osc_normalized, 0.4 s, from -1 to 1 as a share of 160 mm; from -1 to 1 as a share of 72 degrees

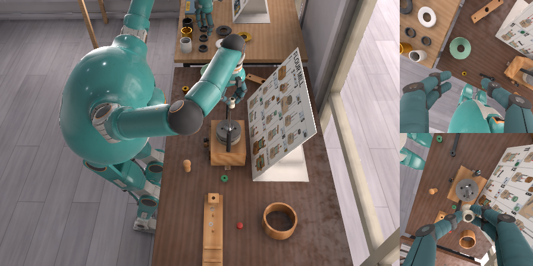R 449 -76 320, 1 -1 -100, 86 52 0, 11, tips 0 -14 144, 12 15 146, -12 14 146. L 341 315 344, 0 -1 -100, 45 -89 1, 54, tips 0 36 145, 12 -35 146, -12 -35 147. Base. Camera 413 -934 1221, -6 62 -79, 100 5 -3

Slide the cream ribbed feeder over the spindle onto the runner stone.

[-0.069, 0.055, -0.029, -0.003, -0.001, 0.002, 1.00, 0.000, 0.000, 0.000, 0.000, 0.000, 0.000, 0.000, 0.000, 0.000, 0.000, 0.000, 0.000, 0.000, 0.000, 0.000, 0.14, 0.000, 0.000, 0.000, 0.000, 0.000, 0.000, 0.000, 0.000, 0.000, 0.000, 0.000, 0.000]
